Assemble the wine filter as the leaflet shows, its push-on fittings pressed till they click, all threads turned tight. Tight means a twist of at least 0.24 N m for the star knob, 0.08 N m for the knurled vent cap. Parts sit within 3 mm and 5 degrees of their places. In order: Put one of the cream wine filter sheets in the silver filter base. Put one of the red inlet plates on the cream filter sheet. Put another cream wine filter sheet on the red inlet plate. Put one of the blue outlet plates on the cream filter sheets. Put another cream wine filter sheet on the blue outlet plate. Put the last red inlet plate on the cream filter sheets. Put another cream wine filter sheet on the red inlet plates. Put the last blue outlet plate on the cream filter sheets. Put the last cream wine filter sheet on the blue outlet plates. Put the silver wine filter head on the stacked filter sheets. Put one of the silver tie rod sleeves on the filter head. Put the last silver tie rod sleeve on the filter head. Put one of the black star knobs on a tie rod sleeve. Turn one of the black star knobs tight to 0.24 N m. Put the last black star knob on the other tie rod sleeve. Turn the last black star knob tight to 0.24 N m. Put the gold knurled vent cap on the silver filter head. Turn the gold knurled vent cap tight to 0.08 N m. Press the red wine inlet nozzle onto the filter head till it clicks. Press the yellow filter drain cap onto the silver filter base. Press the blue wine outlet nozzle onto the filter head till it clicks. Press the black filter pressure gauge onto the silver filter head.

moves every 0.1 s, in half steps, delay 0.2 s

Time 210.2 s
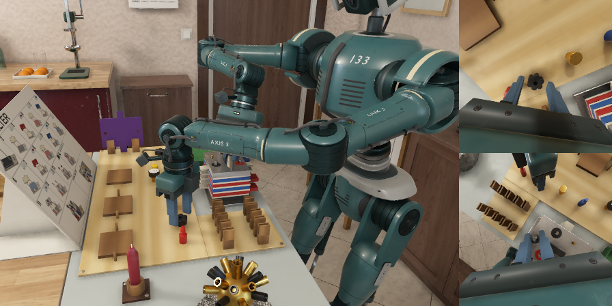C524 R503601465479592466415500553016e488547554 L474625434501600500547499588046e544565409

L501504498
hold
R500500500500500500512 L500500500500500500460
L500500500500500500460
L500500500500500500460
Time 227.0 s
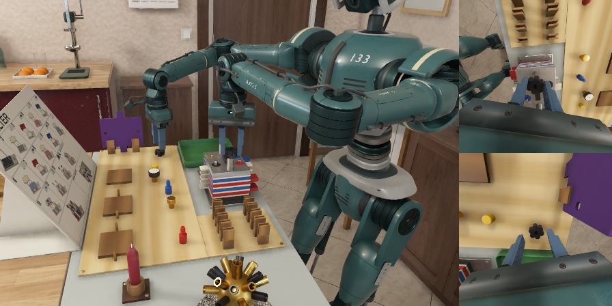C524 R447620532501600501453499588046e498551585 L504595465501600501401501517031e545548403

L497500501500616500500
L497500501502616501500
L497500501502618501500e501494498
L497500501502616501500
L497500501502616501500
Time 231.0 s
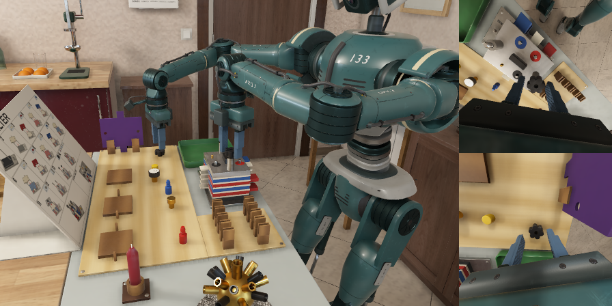C524 R447620532501600501453499588046e498551585 L504596465501600500574500432043e545547403

L500500500501386498500e501496498
L500500500498386499500
L500500500498386499500
L500500500500386500500
L500500500500386500500
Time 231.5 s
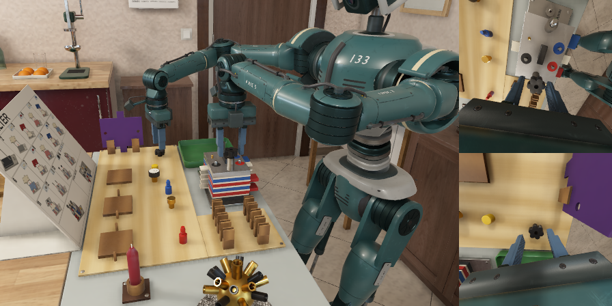C524 R447620532501600501453499588046e498552585 L504596465501600500594499534043e545547403

L500500500501386498500e500500500
L500500500501386498500
L500502500500386500500
L500500500500386500500e501496498
L500500500501388498500
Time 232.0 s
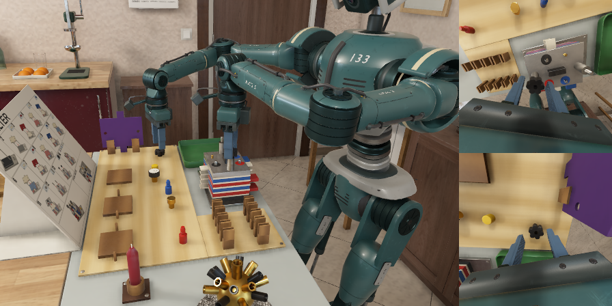C524 R447620532501600501453499588046e498551585 L503596465501600501513499599043e545548403

L500500500501386498500
L500500500498386499500
L500500500498386499500
L500500500500394500460e500500500
L500500500500434500460
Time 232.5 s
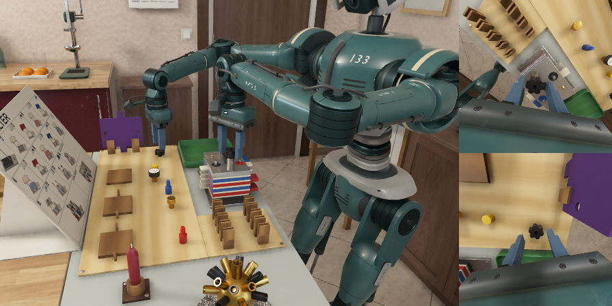C524 R447620532501600501453499588046e498551585 L503596465501600500418500557043e545548403

L500500500500478500460
L500500500500498500466
hold
hold
L497500501500508500500
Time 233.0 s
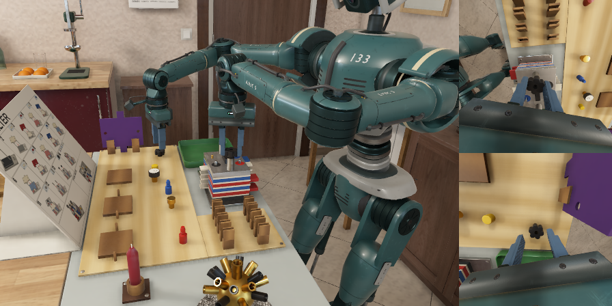C524 R447620532501600501453499588046e498551585 L504596465501600500400501510031e545548403

L497500501502548501500
L497500501502592501500
L497500501502612501500e501494498
L497500501502616501500
L497500501502616501500
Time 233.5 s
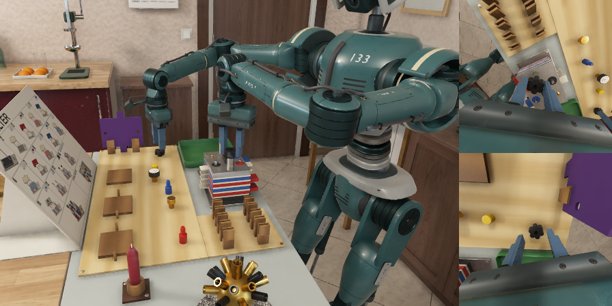C524 R447620532501600501453499588046e498551585 L504596465501600500415501553031e545549403

L497500501502616501500
L497500501502616501500
L497500501504616501500e501496498
L498500499504616501500
L498500499502616501500
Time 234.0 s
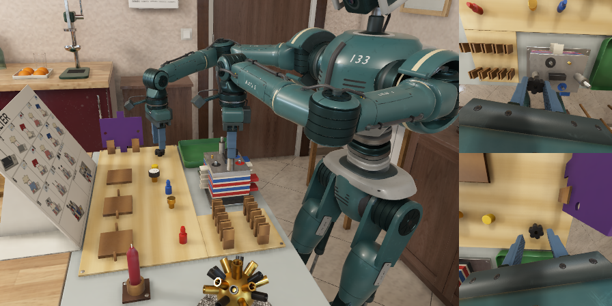C524 R447619532501600501453499588046e498552585 L504596465501600499508501600031e545548404

L498500499503616499500
L498500499503616499500e501496498
L498500499503614499500
L498500499503614499500
L498500499503614499500
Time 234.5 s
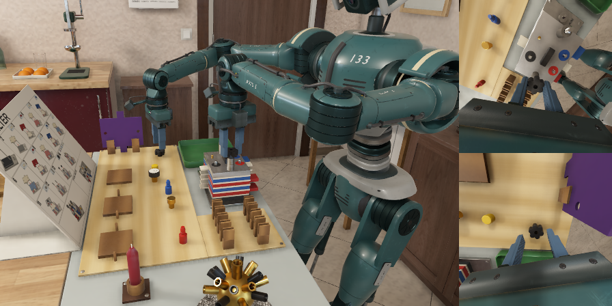C524 R447620532501600501453499588046e498552585 L504596465500600500592500538031e545547403

L498500499503616499500
L498500499502616501500e501494498
L498500499500616500500
L498500499500616500500
L498500499502614501500
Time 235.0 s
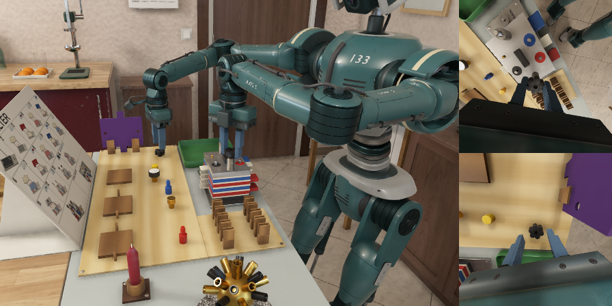C524 R447619532501600501453499588046e498551585 L504596465501600500577500436031e545548403

L498500499502614501500
L498500499502616501500e501496498
L497500501502614501500
L497500501502606501500
L497500501502566501500
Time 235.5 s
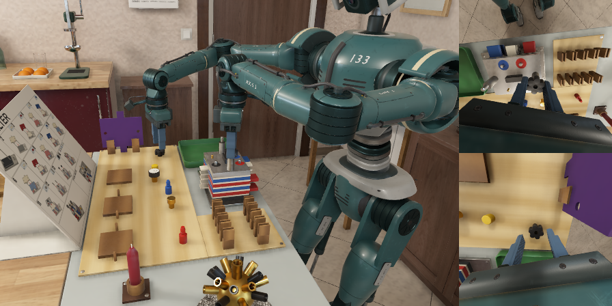C524 R447620532501600501453499588046e498552585 L504596465501600500468500405031e545547403

L497500501502524501500
hold
hold
L497500501502500501512
hold
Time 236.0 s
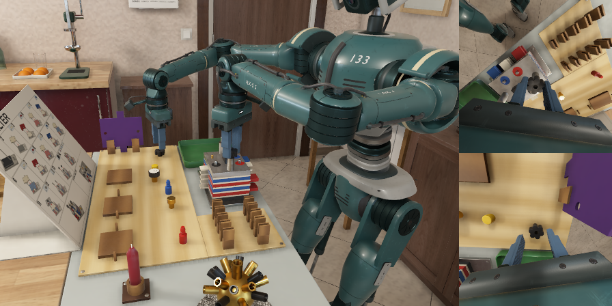C524 R447620532501600501453499588046e498552585 L504596465501600500442500419031e545548403

hold
hold
L500500500500492500500
L500500500500452500500
L500500500501408498500e501494498
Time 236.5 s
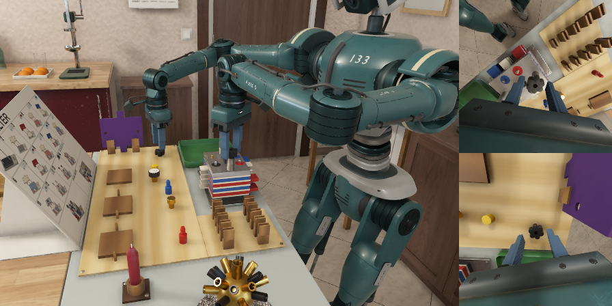C524 R447620532501600501453499588046e498552585 L504596465500600500442501418043e545548403

L500500500501390498500
L500500500500386500500
L500500500498386499500
L500500500498386499500
L500500500500386500500
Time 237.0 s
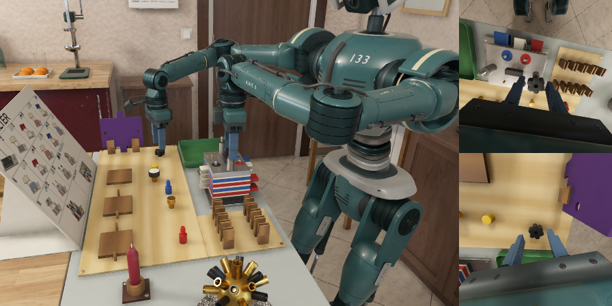C524 R447620532501600501453499588046e498551585 L504596465500600501528501404043e545547403

L500500500500388500500e501496498
L500500500501388498500
L500500500501386498500
L500500500500384500500
L500500500498386499500
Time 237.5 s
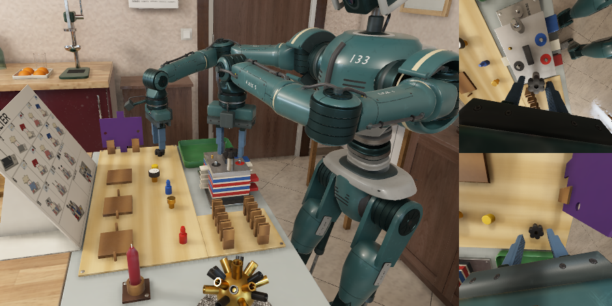C524 R447620532501600501453499588046e498552585 L504596465501600501598499480043e545548403

L500500500499386497500e500496500
L500500500501386498500
L500500500500386500500
L500500500500386500500
L500500500500388500500e500500500
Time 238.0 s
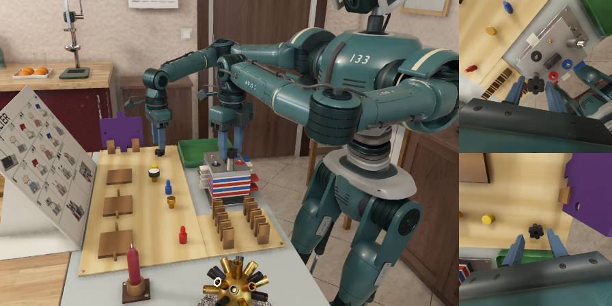C524 R447620532501600501453499588046e498551585 L503596465501600501562499578043e545548403

L500500500501386498500
L500500500501386498500
L500502500498386499500e500498500
L500500500498386499500
L502498501500386500500
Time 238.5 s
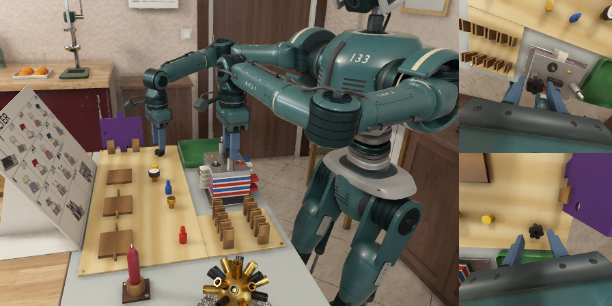C524 R447620532501600501453499588046e498551585 L503596465501600501460500592043e545549403

L500500500500386500500e500502500
L500500500501394498460
L500500500500434500460
L500500500500476500460
hold
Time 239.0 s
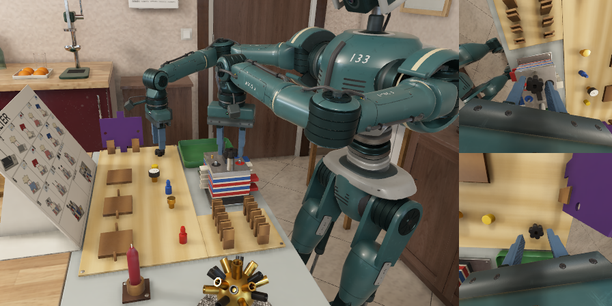C524 R447620532501600501453499588046e498551585 L504596465501600501401501514036e545549403

L497500501500510500500
L498500499500550500500
L498500499502592501500e501494498
L497500501502612501500
L497500501502616501500
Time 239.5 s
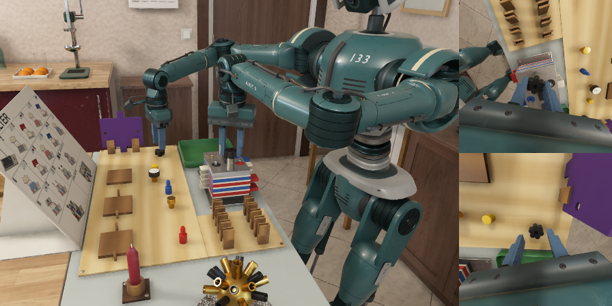C524 R447620532501600501453499588046e498551585 L504596465501600500406501534031e545549403

L497500501502616501500
L497500501502614501500e501494498
L497502501502614501500
L498502499502616501500
L498502499502616501500
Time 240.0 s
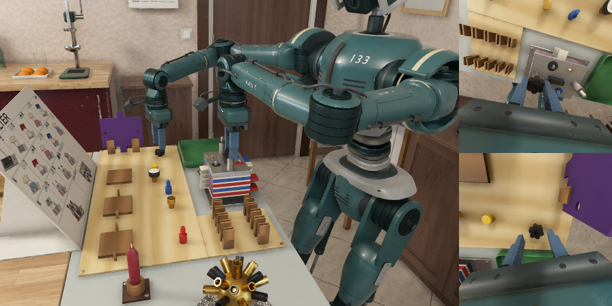C524 R447620532501600501453499588046e498552585 L504596465501600500486501599031e545548403

L498502499502614501500
L497502501503614499500e501496498
L497502501503614499500
L498502499503614499500
L498502499503614499500
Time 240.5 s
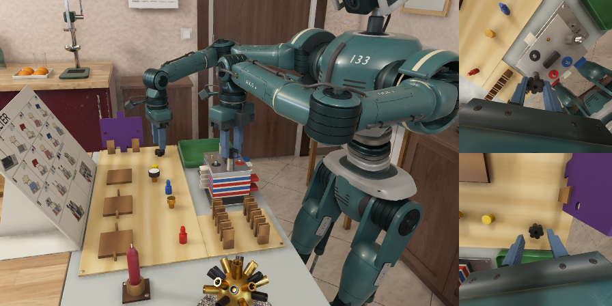C524 R447620532501600501453499588046e498552585 L504596465500600499582500557031e545548404

R497508501 L498502499503614499500e500498500
R497518501 L498502499503614499500
R499526502 L498502499503614499500
R499528502 L498502499502614501500
R499526502 L498502499500614500500
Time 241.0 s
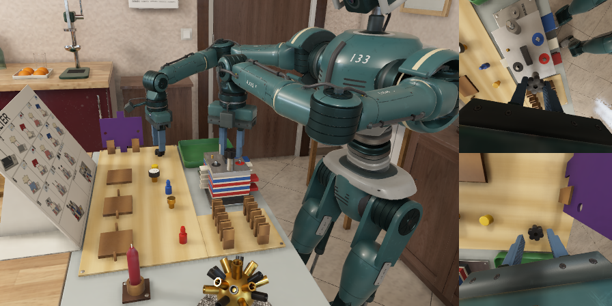C524 R447622533501600501452499588046e498552585 L504596465500600500589500454031e545548403

R500520500500502500460 L498502499500616500500e500498500
R498510499497502501460 L498502499502614501500
R498504499498500499460 L498502499502614501500
R500500500500500500467 L497502501502616501500e501496498
L497502501502608501500
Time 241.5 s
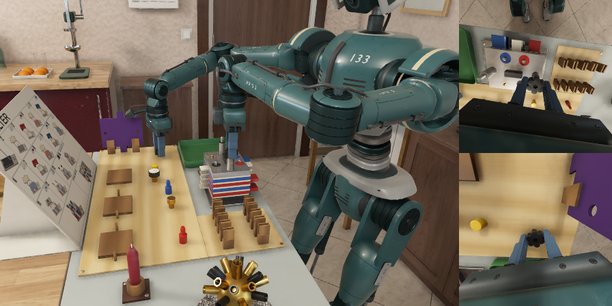C524 R447627533500600500453500588032e498554584 L504596465501600500501500400031e545548403

L497502501502568501500
hold
L497502501502506501500
hold
L497502501502502501512
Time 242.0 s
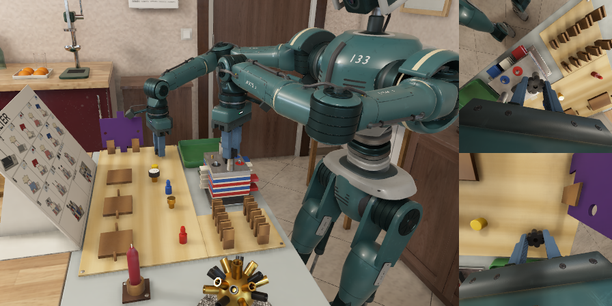C524 R447627533500600500453500588031e498554585 L504596465501600500443500418031e545547403

hold
hold
hold
L500498500500494500500
L500500500501462498500
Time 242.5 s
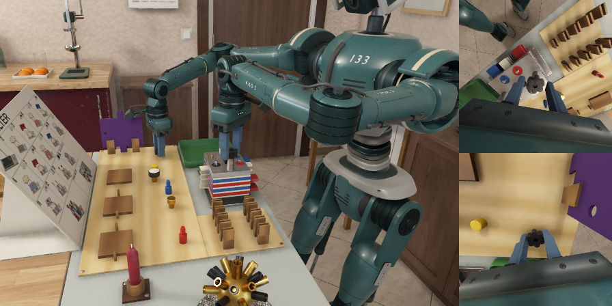C524 R447627533500600500453500588031e498554585 L503596465500600501442501419043e545548403

L500500500501428498500
L500500500498412499500
L500500500498410499500
L500500500500410500500e501494498
L500500500500416500460
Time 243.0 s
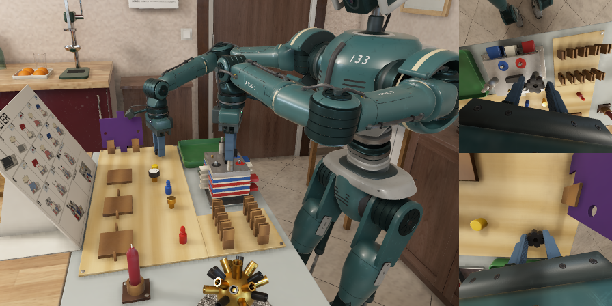C524 R447627533500600500453500588031e498554585 L503596465501600500493500400043e545548403

L500500500500448500460
L500500500500482500460
L500500500500496500466
L499500502500500500500
hold
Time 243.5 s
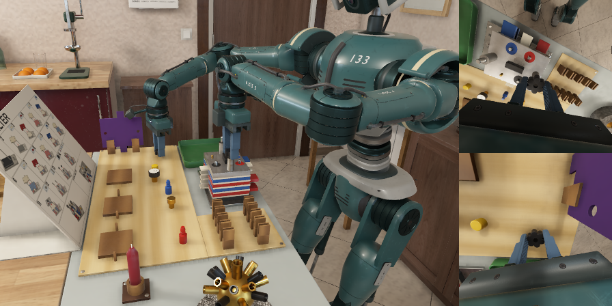C524 R447627533500600500453500588031e498554585 L504596465501600500541500409031e545548403

L499500502500508500500
L499500502500546500500
L500500500500588500500
L500500500500606500500
L500500500500602500500
L500500500500564500500e501492498
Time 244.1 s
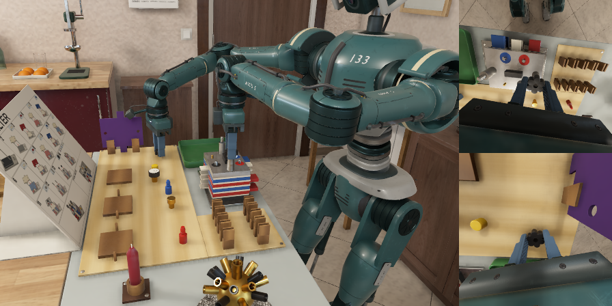C524 R447627533500600500453500588031e498554585 L503596465501600500500500400031e545548403

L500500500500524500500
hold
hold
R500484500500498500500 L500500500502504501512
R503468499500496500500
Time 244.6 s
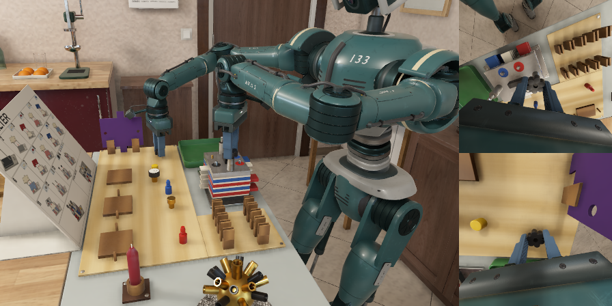C524 R447627533500600500453500588031e498554585 L503596465501600500463500407031e545547403

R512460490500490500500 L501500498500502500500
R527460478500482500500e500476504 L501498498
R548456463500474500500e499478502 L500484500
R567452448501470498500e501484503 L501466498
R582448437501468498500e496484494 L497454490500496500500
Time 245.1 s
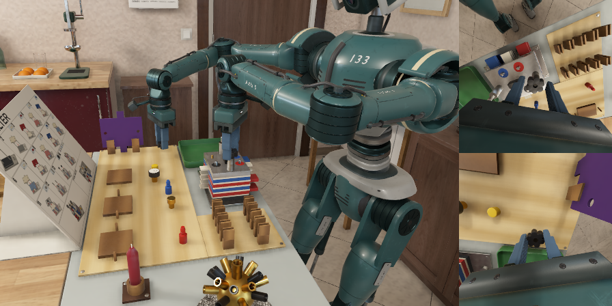C524 R451618529500600500444500583032e499551586 L503596465501600501462501407043e545547403

R588442431500466500500e489482483 L492454476500488500488
R592440428500466500500e487482473 L484474451500476500500
R592440426501466498500e482474463 L475498424500466500500
R592442428501466498500 L467514400500458500500
R589442429501468498500 L460518384498454499500
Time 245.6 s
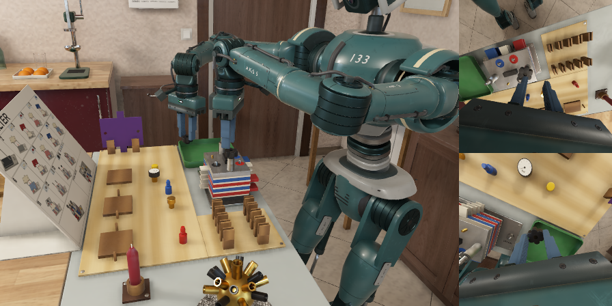C524 R474602511500600500421499561031e497546583 L501587457500600501475501403031e547542400

R580448436501468498500 L458518379498452499500
R567458446501470498500 L458518379500452500500
R546476464500476500500 L459518382500452500500
R527494478500484500500 L464518392498454499500
R512506490 L471514414497460501500
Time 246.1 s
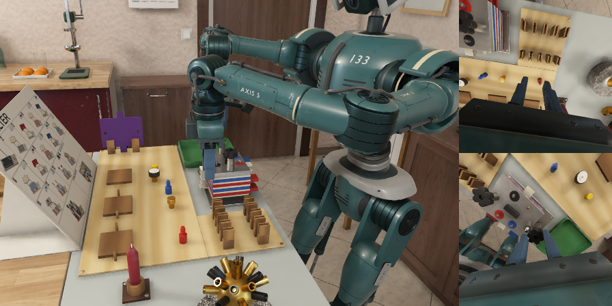C524 R495588493500600501406500535031e492539569 L490592425501600501519500402031e554545390

R503510497 L478510440497470501500
R500508500 L487504467497482501500
L494502487e500494500
R499502502500498500500 L497500497500498500500e502494501
Le502496501
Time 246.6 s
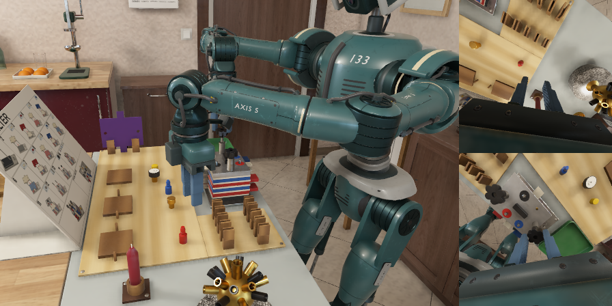C524 R498589491500600501405500530031e491539565 L483594407501600499546499411031e555546389

hold
hold
R500502500
hold
hold
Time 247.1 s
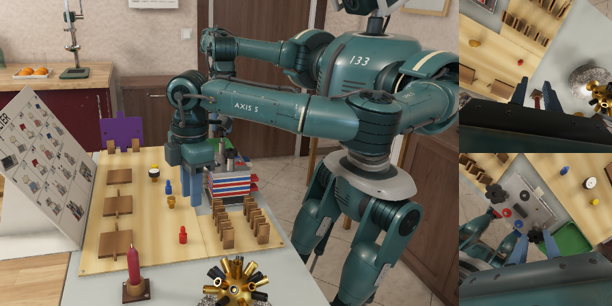C524 R498589491500600501404500530031e491540565 L483594407501600500547499412031e555545389

R501500498501500498500
R501498498501498498500
R501504498
R501510498e499498502
R500510500
R500506500
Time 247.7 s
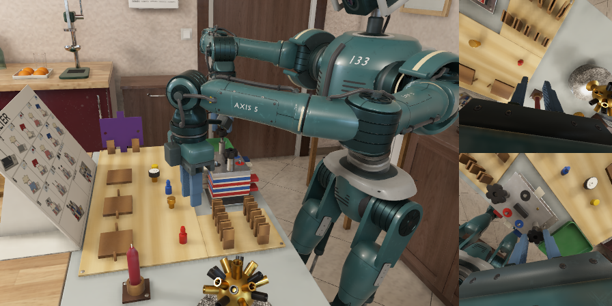C524 R498590491501600501404500529031e491540565 L483594407501600500547499412031e555545389

hold
hold
hold
R498504499
R498508499498498499500
R498508499
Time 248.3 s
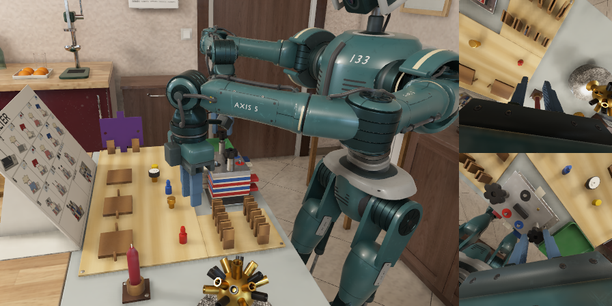C524 R498591491501600501404500529031e491540565 L483594407501600500547499412031e555545389

R498504499500506500500
R498504499500546500500
R498504499500588500500
R498504499500606500500e501492503
R498504499500610500500
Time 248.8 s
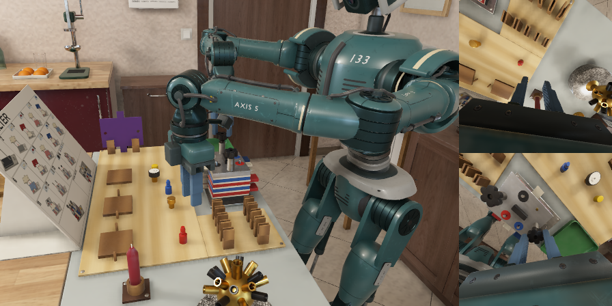C524 R498592491502600500409501542031e491541566 L483594407501600500547499412031e555545389

R498504499500610500500
R498504499500610500500
R498504499502610501500e500494500
R498504499500610500500
R498504499500610500500
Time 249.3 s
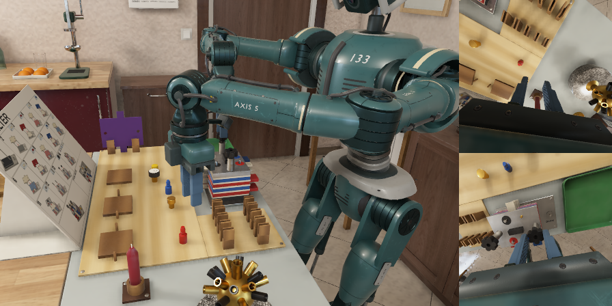C524 R498592491501600500488500599031e491539566 L483594407501600500547499412031e555545389

R498502499502610501500e500490500
R498502499500610500500
R499502497500610500500
R499502497500610500500e501490498
R499502497500610500500
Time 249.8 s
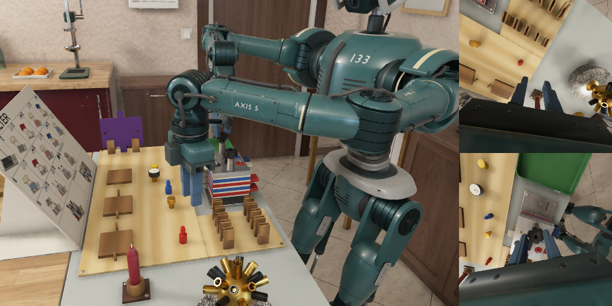C524 R498592491500600500579500561031e491537566 L483594407501600500547499412031e555545389

R499502497500610500500
R499502497500610500500e500492500
R499502497500610500500
R499502497500610500500
R499502497500610500500e501492498
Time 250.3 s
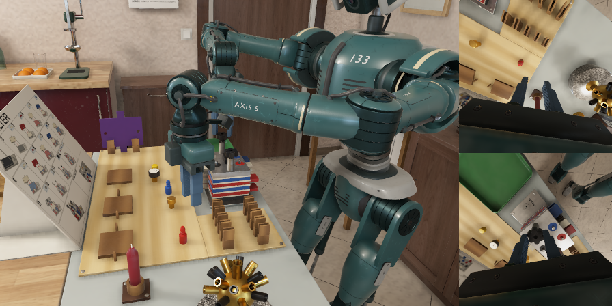C524 R498592491500600501593501463031e491535566 L483594407501600500547499412031e555545389

R499502497500610500500
R499502497500610500500
R499502497500610500500e501490496
R499502497500610500500
R499502497500610500500
